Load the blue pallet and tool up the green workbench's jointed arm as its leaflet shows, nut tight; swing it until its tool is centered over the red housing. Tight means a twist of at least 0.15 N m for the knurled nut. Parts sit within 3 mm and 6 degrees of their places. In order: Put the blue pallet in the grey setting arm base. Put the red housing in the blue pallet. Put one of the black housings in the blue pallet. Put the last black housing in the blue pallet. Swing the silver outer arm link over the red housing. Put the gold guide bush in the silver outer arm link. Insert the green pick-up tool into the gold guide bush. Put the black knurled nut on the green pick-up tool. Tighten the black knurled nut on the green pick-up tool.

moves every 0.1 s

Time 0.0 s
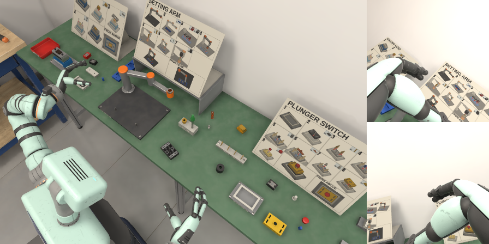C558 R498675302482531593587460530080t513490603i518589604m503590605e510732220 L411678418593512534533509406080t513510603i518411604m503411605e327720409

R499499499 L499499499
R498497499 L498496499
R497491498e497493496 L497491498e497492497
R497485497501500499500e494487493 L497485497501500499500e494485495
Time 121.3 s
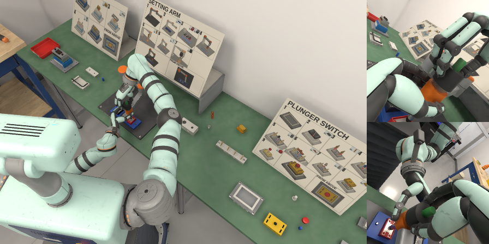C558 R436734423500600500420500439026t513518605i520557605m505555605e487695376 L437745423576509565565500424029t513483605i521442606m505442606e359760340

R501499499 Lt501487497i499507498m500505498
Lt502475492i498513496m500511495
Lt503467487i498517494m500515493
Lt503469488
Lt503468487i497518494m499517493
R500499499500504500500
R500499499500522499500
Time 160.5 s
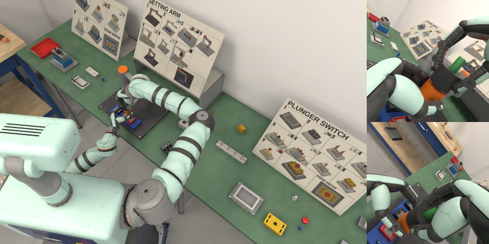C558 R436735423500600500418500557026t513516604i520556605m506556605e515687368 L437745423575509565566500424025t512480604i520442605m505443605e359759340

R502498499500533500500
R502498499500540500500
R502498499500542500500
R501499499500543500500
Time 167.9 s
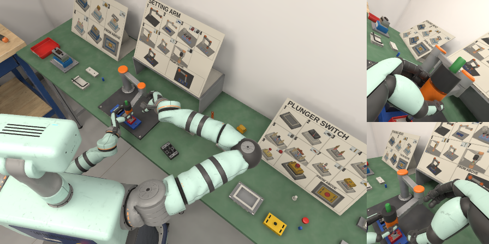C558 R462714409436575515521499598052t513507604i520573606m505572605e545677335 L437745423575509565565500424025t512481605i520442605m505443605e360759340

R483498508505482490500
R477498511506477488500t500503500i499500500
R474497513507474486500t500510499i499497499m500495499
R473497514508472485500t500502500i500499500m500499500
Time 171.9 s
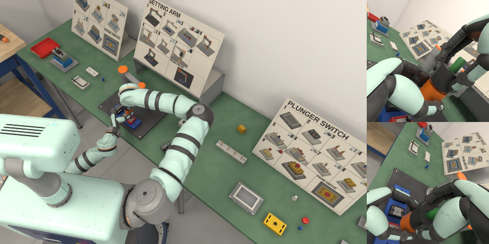C558 R436735422499600500458500591025t506519604i521555605m506560605e513678369 L437745423576509565565500424025t513481605i520443605m505443605e360759340

Rt514531488
hold
hold
R502498500500502500500t508516496i498493498m499491497
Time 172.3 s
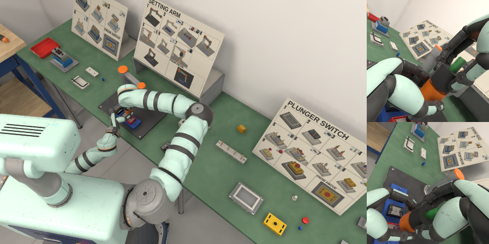C558 R437735423500600500461500592025t507520604i521556605m505559605e512678369 L437745423575509565565500424025t513481605i520442605m505443605e360759340

Rt499500500i499500500m501500500
Rt500499500i500501500m500501500
Rt500499500i500502500m500502500
R501499499t501499500i500502500m500502500
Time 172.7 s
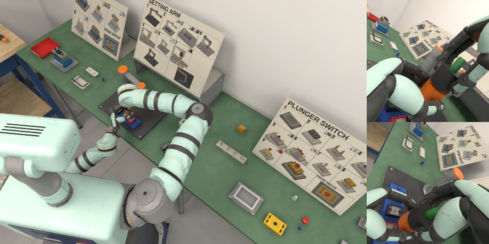C558 R437735423499600500462500593030t506517604i522559605m506561605e512678369 L437745423575509565565500424025t513481605i520442605m505443605e360759340

R500498499500499499500t501498500i500502500m500503500
R500493498500493500500t503492500i499508500m500508500
R500487498500485500500t505486500i499514500m500513500
R500481498500475500500t505489500
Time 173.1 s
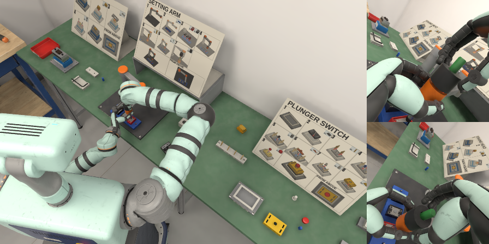C558 R437732423500600500447500585049t510508604i521569606m506571605e514677368 L437745423575509565565500424025t513481605i520442605m505443605e360759340

R500475499500470501500i499508500m500506500
R500469499499482506500t502499500m500501500
R503465498497499512500i499501500
R509468495495515517500
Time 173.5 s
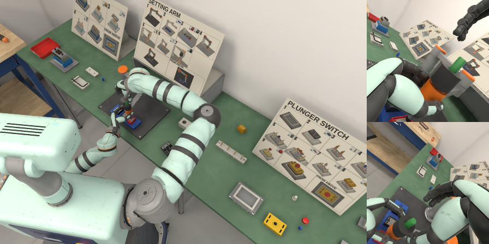C558 R438719423488599497435494575057t512504604i520574605m506574605e518675365 L437745423575509565565500424025t513481605i520443605m505443605e360759340

R518475490493527521500
R528486484492533522500
R535495479492533522500
R536499477493532521500
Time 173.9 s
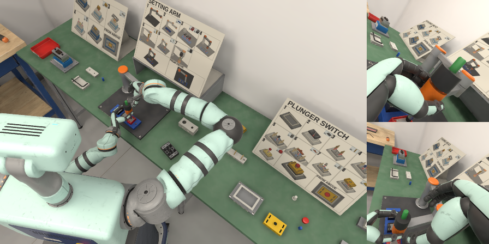C558 R450714416455589501481489597056t512505604i520574605m506574605e533673352 L437745423575509565565500424025t513481605i520442605m505443605e359759340

R534500478493530520500
R529500481493526517500
R523500485494521514500
R516499489496515510500
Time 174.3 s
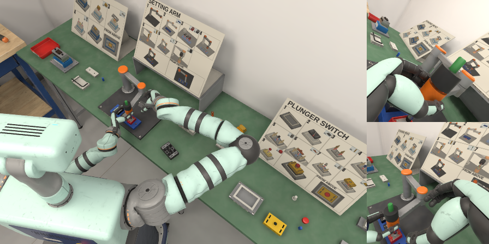C558 R461714409437576514519498598056t512505604i520574605m506574605e544676337 L437745423575509565565500424025t513481605i520442605m505443605e359759340

R510499492498510506500
R504499495499505503500
hold
hold
hold
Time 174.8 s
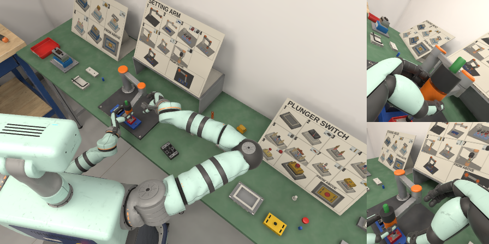C558 R463713408435574517525500597056t512505604i520574605m506574605e546676334 L437745423575509565565500424025t513481605i520442605m505443605e359759340

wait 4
L499498497
L499498496
L498498495
hold
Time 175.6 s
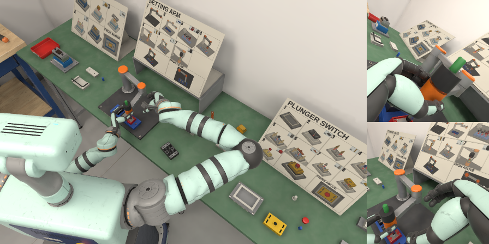C558 R463714408435574517525500597056t512505604i520574605m506574605e546676334 L437745423575509565565500424025t513481605i520442605m505443605e359760339

L498498495
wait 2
Lt501476492i499514496m499513494
Lt500492498i500505499m500505498
Lt500501500i500499500m500499500
Li499499500m500499500
Lt500502500i499499500m500499500
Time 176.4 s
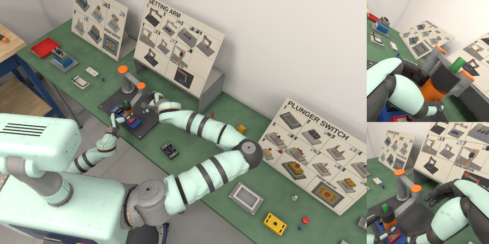C558 R463713408435574517525500597056t512505604i520574605m506574605e546676334 L437745423576509565565500424029t513482605i521439606m505439606e359760339

Lt500503500i500499500m500500499
Lt500506500i500496500m500497499
L498499497t500510500i500490499m500491499
L491498492t500513500i500484499m500484499
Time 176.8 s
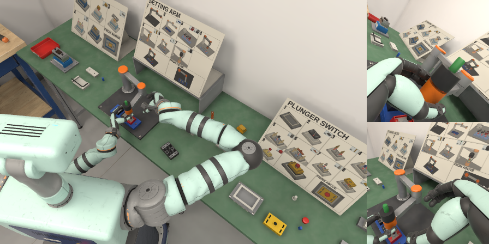C558 R463713408435574517525500597056t512505604i520574605m506574605e546676334 L437745422576509565565500424039t513487605i520435606m505435605e359760339

L484497487t500511500i500489499m500486499e485503492
L479495484m500493500e480502490
L476492485498502502500t500503500m500499500e480502485
R498498499 L474485491495506509500e478498493
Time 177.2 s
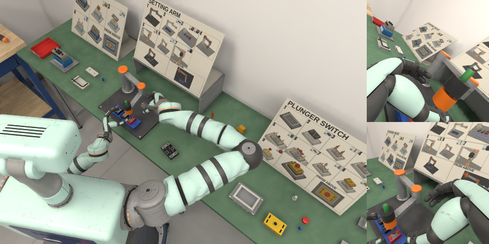C558 R463713408435574517525500597056t512505604i520574605m506574605e546676334 L429743416576511564564500423061t513497605i520424605m505423605e351761334

L473479497492510515500m500501500e471492512
L472475501490512518500m500501500e466485528
L473475502490513518500e468480534
L477477501491511516500e474480531
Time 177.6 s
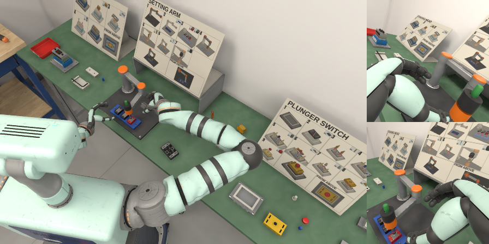C558 R463713408435574517525500597056t512505604i520574605m506574605e546677334 L418736415579535550552503415061t513498605i520424605m505424605e337755343

L482481499493509513500e481482526
L487486499495507510500
L492491499497505506500
L496495499498502503500
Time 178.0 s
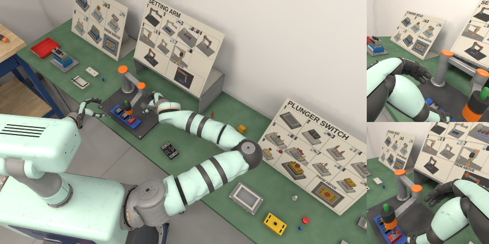C558 R463713408435574517525500597056t512505604i520574605m506574605e546677334 L411729415577554535539504408061t513498605i520424605m505424605e331749351

hold
hold
hold
hold
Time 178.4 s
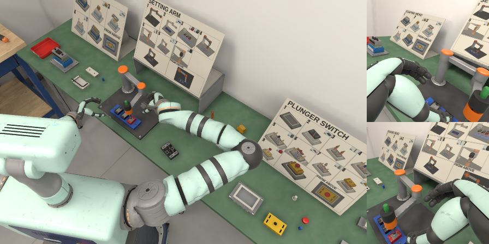C558 R463713408435574517525500597056t512505604i520574605m506574605e546677334 L411729415576555534539503408061t513498605i520424605m505424605e331748352

hold
hold
hold
hold
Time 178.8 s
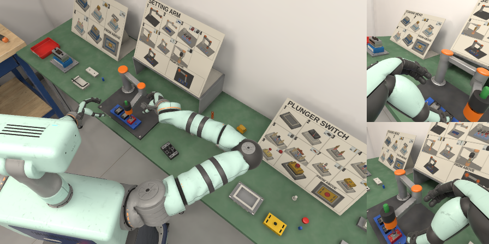C558 R463713408435574517525500597056t512505604i520574605m506574605e546677334 L411729415576555534539503408061t513498605i520424605m505424605e331748352

hold
hold
hold
hold
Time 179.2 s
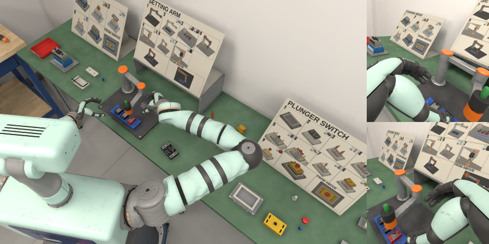C558 R463713408435574517525500597056t512505604i520574605m506574605e546677334 L411729415576555534539503408061t513498605i520424605m505424605e331748352

done
